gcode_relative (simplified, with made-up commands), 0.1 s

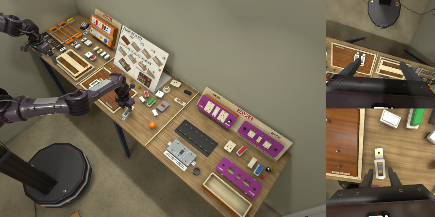R 512 -481 60, 0 0 -100, 4 -100 0, 41. L 444 -19 330, 0 0 -100, 0 100 0, 110. Base. Camera -35 -1055 1270, 46 26 -85, 50 -87 0

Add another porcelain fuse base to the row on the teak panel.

G4 P0
